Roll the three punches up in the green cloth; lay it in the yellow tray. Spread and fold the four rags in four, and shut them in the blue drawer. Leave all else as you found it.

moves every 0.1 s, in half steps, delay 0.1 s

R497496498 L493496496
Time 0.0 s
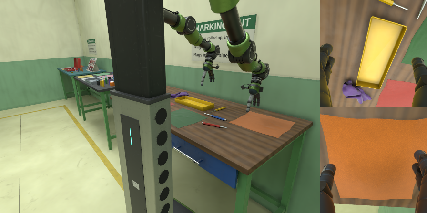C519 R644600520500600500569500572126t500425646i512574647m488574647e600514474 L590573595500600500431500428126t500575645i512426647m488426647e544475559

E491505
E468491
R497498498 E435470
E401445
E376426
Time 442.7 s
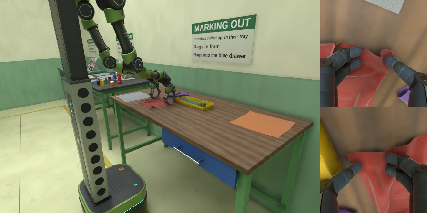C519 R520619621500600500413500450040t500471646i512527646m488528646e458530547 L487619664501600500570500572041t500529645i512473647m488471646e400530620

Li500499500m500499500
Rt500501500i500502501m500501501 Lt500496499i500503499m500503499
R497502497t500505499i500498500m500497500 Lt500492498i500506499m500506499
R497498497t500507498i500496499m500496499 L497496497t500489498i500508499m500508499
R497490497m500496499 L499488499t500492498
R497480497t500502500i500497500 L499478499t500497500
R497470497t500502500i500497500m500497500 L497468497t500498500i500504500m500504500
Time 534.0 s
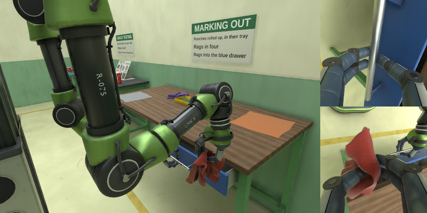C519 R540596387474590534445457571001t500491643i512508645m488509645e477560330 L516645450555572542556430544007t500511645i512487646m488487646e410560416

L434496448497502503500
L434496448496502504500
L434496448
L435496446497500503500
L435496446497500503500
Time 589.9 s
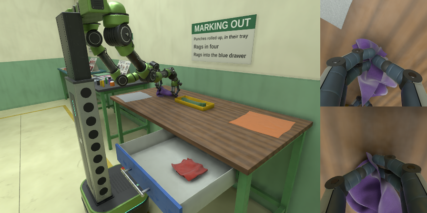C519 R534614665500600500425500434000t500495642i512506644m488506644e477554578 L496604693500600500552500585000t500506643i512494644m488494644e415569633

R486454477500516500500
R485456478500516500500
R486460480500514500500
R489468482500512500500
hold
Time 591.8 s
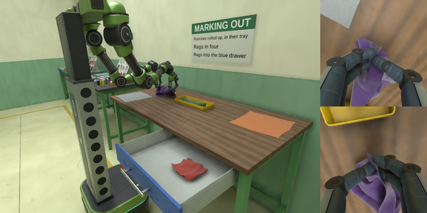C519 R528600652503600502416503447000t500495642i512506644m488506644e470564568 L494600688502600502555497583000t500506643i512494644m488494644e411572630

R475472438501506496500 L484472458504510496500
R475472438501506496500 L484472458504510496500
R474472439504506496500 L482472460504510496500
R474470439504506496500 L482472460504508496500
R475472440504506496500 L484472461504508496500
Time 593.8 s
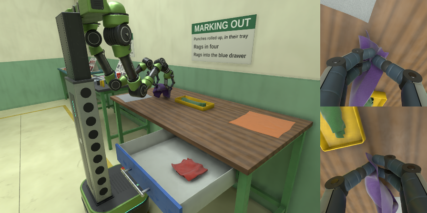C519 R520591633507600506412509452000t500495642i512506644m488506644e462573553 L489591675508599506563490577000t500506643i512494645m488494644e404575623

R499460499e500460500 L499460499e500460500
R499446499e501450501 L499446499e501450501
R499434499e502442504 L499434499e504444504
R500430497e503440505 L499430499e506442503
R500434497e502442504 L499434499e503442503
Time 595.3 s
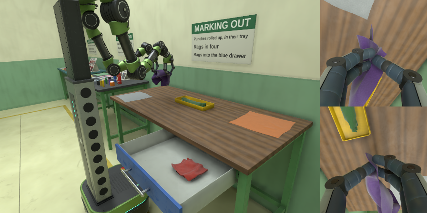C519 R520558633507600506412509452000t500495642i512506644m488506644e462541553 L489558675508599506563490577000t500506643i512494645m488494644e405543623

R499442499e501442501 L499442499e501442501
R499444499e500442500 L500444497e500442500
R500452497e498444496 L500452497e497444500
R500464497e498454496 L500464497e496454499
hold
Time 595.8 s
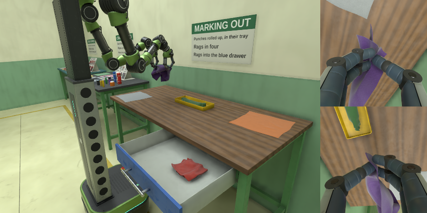C519 R520548633507600506412509452000t500495642i512506644m488506644e462530553 L489548675508599506563490577000t500506643i512494645m488494644e404532623

hold
L499494499
R499496499
hold
hold
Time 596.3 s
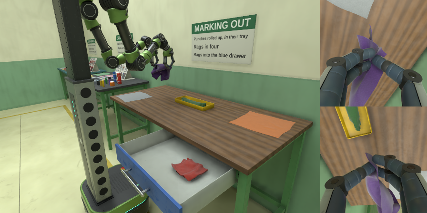C519 R520547633507600506412509452000t500495642i512506644m488506644e462528553 L489547675508600506563490577000t500506643i512494645m488494644e404531623

hold
hold
hold
hold
hold
hold
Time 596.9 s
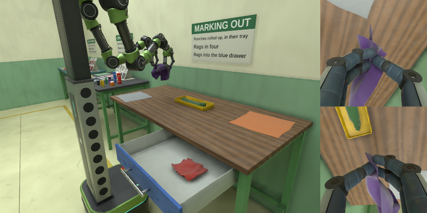C519 R520546633507600506412509452000t500495642i512506644m488506644e462528553 L489547675508599506563490577000t500506643i512494645m488494644e404531623

R494496486 L494496489
R487494475 L486494477
R481492456 L479492460
R476490443 L472488448
R471488434 L467488438
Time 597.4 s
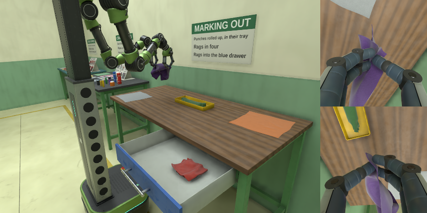C519 R518546628507600506412509453000t500495642i512506644m488506644e460530549 L487546671508599506563490577000t500506643i512494645m488494644e401532621

R469488432 L467486435
R473490441 L470490444
R480492453 L478490456
R487494470
L494496486
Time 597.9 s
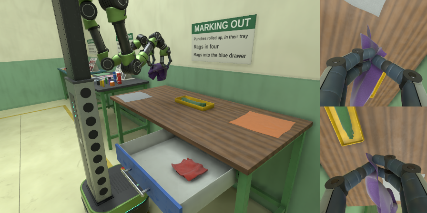C519 R514544617507600506413509452000t500495642i512506644m488506644e456532541 L482544660508599507563490577000t500506643i512494645m488494644e396533617

hold
hold
hold
hold
hold
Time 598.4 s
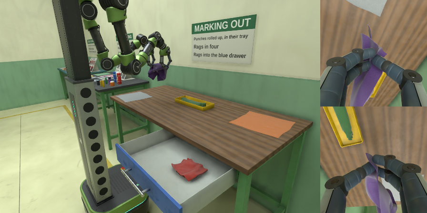C519 R514544617507600506412509452000t500495642i512506644m488506644e456533540 L482544660508599506563490577000t500506643i512494645m488494644e396533617

hold
hold
hold
R500582500 L499580499
R501636499 L499636499
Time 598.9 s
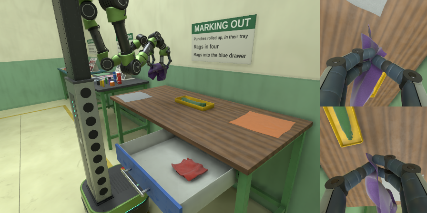C519 R514546617507600506412509453000t500495642i512506644m488506644e455533540 L482546660508599506563490577000t500506643i512494645m488494644e395533616

R498570496 L496570499
R496460496501500499500 L496460496
R499476499 L499476499
R499554499 L499554499
R497528497 L496528499
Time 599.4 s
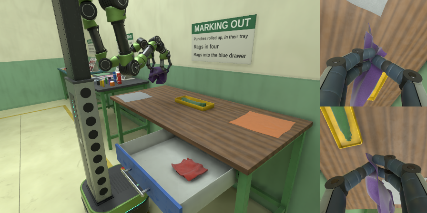C519 R514555617508600506412509453000t500495642i512506644m488506644e453534536 L482555660508599506563490577000t500506643i512494645m488494644e392534615

R497432497 L496432499
R497390497 L497388497
R497418497 L497416497
hold
hold
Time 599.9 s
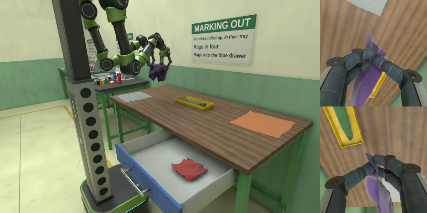C519 R514544617508600506412510453000t500495642i512506644m488506644e455533540 L482544660508599506563490577000t500506643i512494645m488494644e396533616

hold
hold
hold
R499498499
R499498499
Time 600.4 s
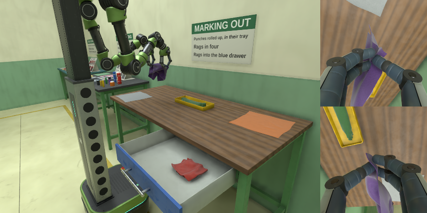C519 R514544617508600506412509453000t500495642i512506644m488506644e455533540 L482544660508599506563490577000t500506643i512494645m488494644e396533617

hold
hold
hold
hold
hold
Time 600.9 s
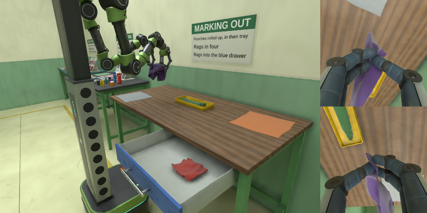C519 R514544617508600506412509453000t500495642i512506644m488506644e455533540 L482544660508599506563490577000t500506643i512494645m488494644e396533617

hold
hold
hold
hold
hold
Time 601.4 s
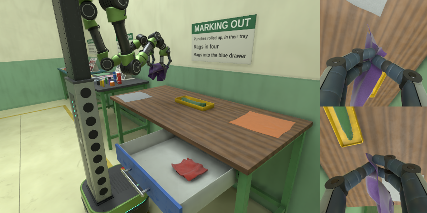C519 R514544617508600506412509453000t500495642i512506644m488506644e455533540 L482544660508599506563490577000t500506643i512494645m488494644e396533617

hold
R493490502503500497500 L498508496493500496500
R486482504505500494500 L497518492485498492500
R475470510509500487500 L495534488475494486500
R467462513512500484500 L493544483468492482500
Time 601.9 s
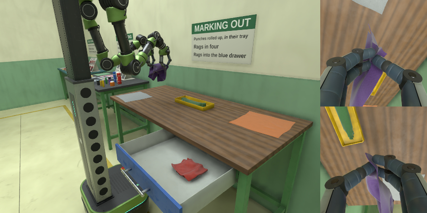C519 R512542617510599508413513453000t500495642i512506644m488506644e454533540 L482546659511599500562493578000t500506643i512494645m488494644e394534616

R461456516513500479500 L492552479462490479500
R460452518516500479500 L492554476459490480500
R460452518516500479500 L493556475456488480500i500512494
R463454518515500481500 L497556473456488480500
R465460515513500482500 L502556467457488483500
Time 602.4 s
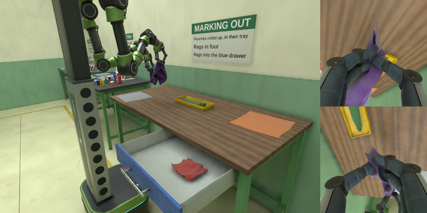C519 R505533621524595518416529455000t500495642i512506644m488506644e451534537 L481557654526593475556507583000t500506643i512494645m488494644e386535614

R468466514512500484500 L506556463458490484500
R470474513511500485500 L512556457460490485500
R471478512509500487500 L516554452461488487500
R471480509508500488500 L517554451463488488500
R474480509509500490500 L517554451461490489500
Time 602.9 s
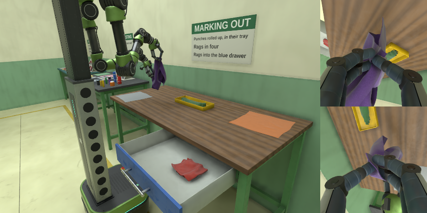C519 R500527624533591524419541458000t500495642i512506644m488506644e448534535 L484568646537580453551524582000t500506643i512494645m488494644e382535612

R474480509509500490500 L516552452464490489500
R478484507508500491500 L515546457467492492500
R483488507 L510534468476494494500t500490495i500508497m500508497
L506520481t500501500i500498500m500499500
R494492500501500499500 Lt500509503i500492502m500493502
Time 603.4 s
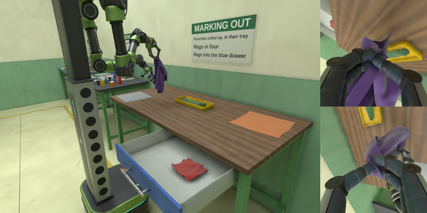C519 R496525626538588528422547459000t500495642i512506644m488507645e447534534 L487576638544566440549538578000t500506643i512494645m488492645e381535612

R497494497501500499500t500513493m500488494 L498506496t500510503i500491502m500492502
L498504496500500500500t500511503i500492502m500493502
Lt500507501i500494501m500494501
L499498499i500496500
hold
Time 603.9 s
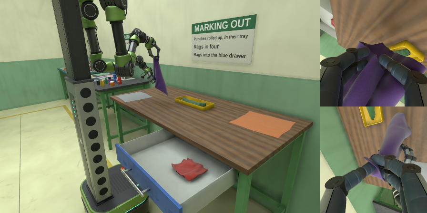C519 R496524626539588529422548460000t500495642i512506644m488506645e447534534 L487577637544566439549539578018t500518646i512484647m488483647e381535612

R499498499
Lt500503500i500496500m500497500
hold
hold
hold
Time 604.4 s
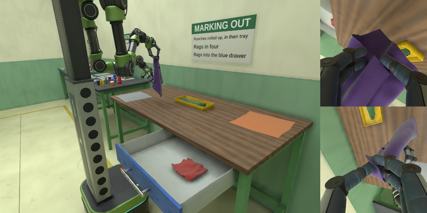C519 R496524626539588529422548460000t500495642i512506644m488506645e447534534 L487577638544566439549539578025t500522646i512480647m488480647e381535612

Lt500504500i500496500m500496500
hold
hold
Li500499500
Lt500503500i500497500m500496500
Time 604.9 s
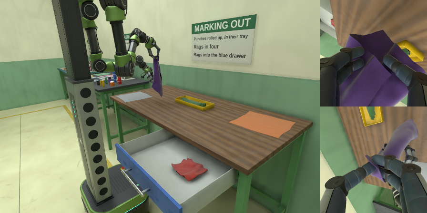C519 R496524626539588529422548460000t500495642i512506644m488506645e447534534 L487577638544566439549539578032t500525646i512476647m488476647e381535612

Lt500503500i500497500
hold
hold
Lt500503500i500496500m500497500
Lt500503500
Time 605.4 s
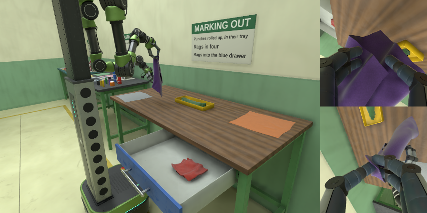C519 R496524626539588529422548460000t500495642i512506644m488506645e447534534 L487577638544566439549539578039t500529646i512473647m488472647e381535612

L496498502t500503500m500497500
L488494513t500502500i500498500
L477488528
L467484543
L462482549
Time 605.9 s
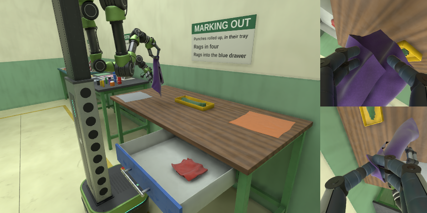C519 R496524626539588529422548460000t500495642i512506644m488506645e447534534 L485575641545566439549539578045t500532646i512469647m488470647e380535612

L463482547
L471484538
L481490524
hold
L495498503
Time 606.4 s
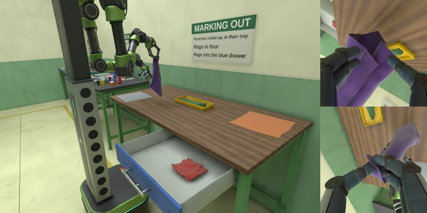C519 R496524626539588528422548460000t500495642i512506644m488506645e447534534 L479573649545566439549539578045t500532646i512469647m488469647e380535612

hold
hold
hold
hold
hold
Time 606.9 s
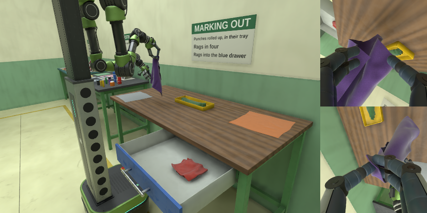C519 R496524626539588529422548460000t500495642i512506644m488506645e447534534 L479573649545566439549539578045t500532646i512469647m488469647e380535612

hold
hold
hold
hold
hold
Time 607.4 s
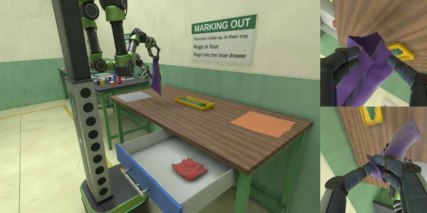C519 R496524626539588529422548460000t500495642i512506644m488506645e447534534 L479573649544566439549539578045t500532646i512469647m488469647e380535612

hold
hold
hold
hold
hold
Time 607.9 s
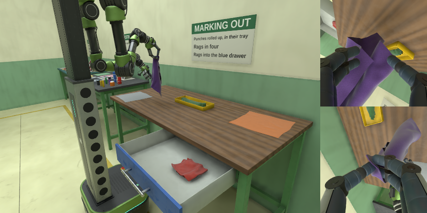C519 R496524626539588528422548460000t500495642i512506644m488506645e447534534 L479573649544566439549539578045t500532646i512469647m488469647e380535612

hold
hold
hold
hold
hold
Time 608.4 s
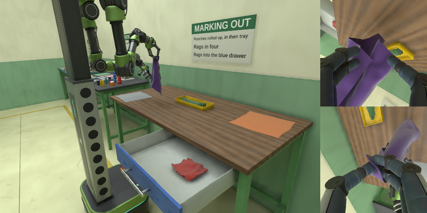C519 R496524626539588529422548460000t500495642i512506644m488506645e447534534 L479573649544566439549539578045t500532646i512469647m488469647e380535612

hold
hold
hold
hold
hold
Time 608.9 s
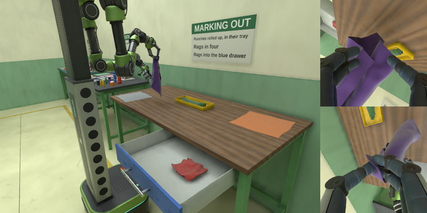C519 R496524626539588529422548460000t500495642i512506644m488506645e447534534 L479573649544566439549539578045t500532646i512469647m488469647e380535612

hold
hold
hold
hold
hold
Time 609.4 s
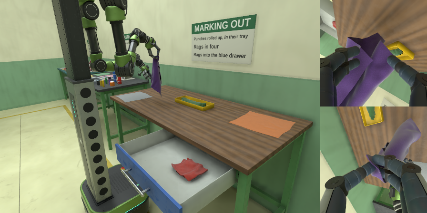C519 R496524626539588529422548460000t500495642i512506644m488506645e447534534 L479573649544566439549539578045t500532646i512469647m488469647e380535612

hold
hold
hold
hold
hold
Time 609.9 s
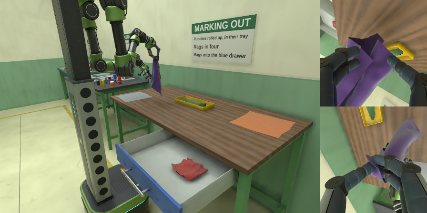C519 R496524626539588529422548460000t500495642i512506644m488506645e447534534 L479573649544566439549539578045t500532646i512469647m488469647e380535612

hold
hold
hold
hold
hold
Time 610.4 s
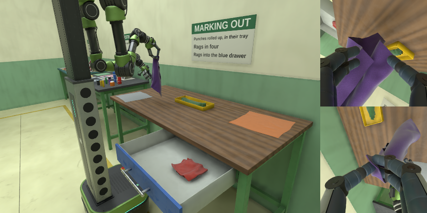C519 R496524626539588529422548460000t500495642i512506644m488506645e447534534 L479573649544566439549539578045t500532646i512469647m488469647e380535612

hold
hold
hold
hold
hold
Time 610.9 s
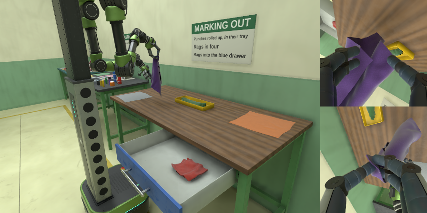C519 R496524626539588529422548460000t500495642i512506644m488506645e447534534 L479573649544566439549539578045t500532646i512469647m488469647e380535612

hold
hold
hold
hold
hold
hold
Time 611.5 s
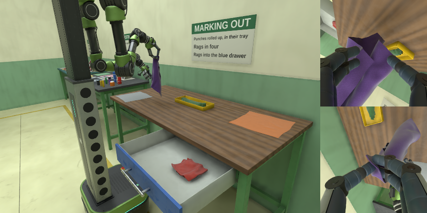C519 R496524626539588529422548460000t500495642i512506644m488506645e447534534 L479573649544566439549539578045t500532646i512469647m488469647e380535612

hold
L503498500497496503500
L507498501496494507500i500501500
L513500504495488514500
L517500505493484520500t500499500m500501500
L522500506491480525500
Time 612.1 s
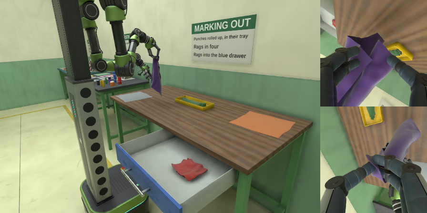C519 R496524626539588529422548460000t500495642i512506644m488506645e447534534 L480573649544567440544543579045t500532646i512470647m488469647e383535614

L524500506490480526500i500501500m500502500
L524500506489480528500m500501500
L525500509489478528500t500499500m500501500
L525500509489478528500i500501500
L523500507490478529500m500501500
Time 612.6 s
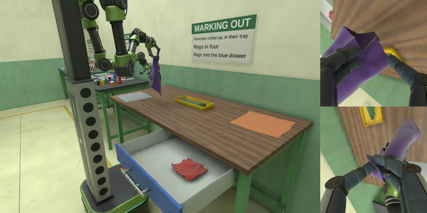C519 R496524626539588529422548460000t500495642i512506644m488506645e447534534 L485574651540569440524555580043t500531646i512470647m488471647e391534619

L523500507490478529500t500499500i500501500
L524500506492480527500
L520500505493482523500
L516500503495486517500
L509498502
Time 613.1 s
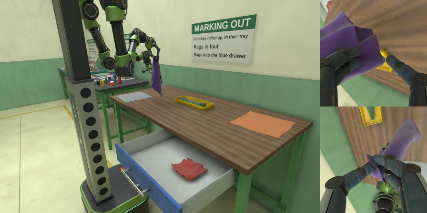C519 R496524626539588529422548460000t500495642i512506644m488506645e447534534 L490574653536572441502563578041t500530646i512471647m488472647e399532624

hold
hold
hold
hold
hold
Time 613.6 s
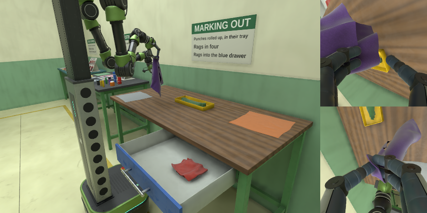C519 R496524626539588529422548460000t500495642i512506644m488506645e447534534 L491574653535573441498563577041t500530646i512471647m488472647e400531625

hold
hold
hold
hold
hold
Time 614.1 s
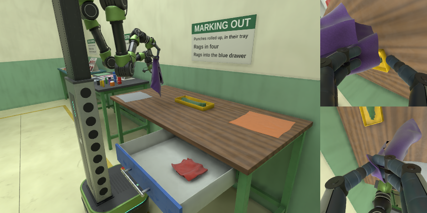C519 R496524626539588528422548460000t500495642i512506644m488506645e447534534 L491574653535573441498563577041t500530646i512471647m488472647e400531625

hold
hold
hold
hold
hold
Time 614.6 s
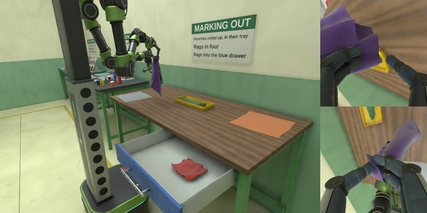C519 R496524626539588529422548460000t500495642i512506644m488506645e447534534 L491574653535573441498563577041t500530646i512471647m488472647e400531625

hold
hold
hold
R493506502 L490498505503502500500
R488514508499500501500 L481500512507504498500
R478524518 L465500527514508494500
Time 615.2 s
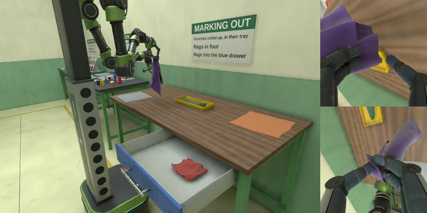C519 R495525627538588528422547460000t500495642i512506644m488506645e447534534 L490574654534574442499562578041t500530646i512471647m488472647e399532624

R470534527497500503500 L453502538518512492500
R464540532497500503500 L442502547522514490500
R461544535499500504500 L438502549525516490500
R462546533497500506500 L436504550525516490500
R465548530497500506500 L439506547524516492500
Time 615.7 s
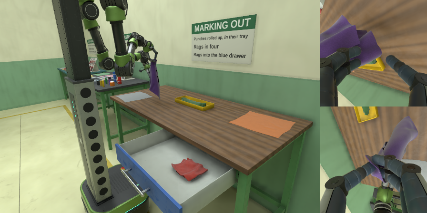C519 R489533633536589527421545459000t500495642i512506644m488506645e446534536 L479575663534579449510550586041t500530646i512471647m488472647e392533621

R474554520496500507500 L443512540518512495500
R485562505493500510500 L452516532512508495500
R495568490492500512500 L459522522508506497500
R505572480491500513500 L468524514
R513572471494498513500 L476524506506506500500
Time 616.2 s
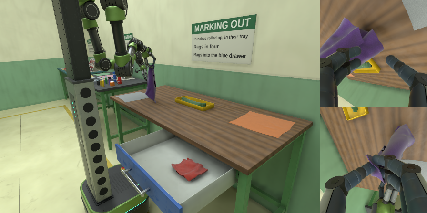C519 R485546634531593522418538457000t500495642i512506644m488506645e446534535 L470578670534582455517542589041t500530646i512471647m488472647e387534619

R519570464496498513500 L486522495510508501500
R525568458499498513500 L492518488513512501500
R527564455501498514500 L498516482516514501500
R529564453501498514500 L502514480517514499500
R529562453502496513500 L502514480517516499500
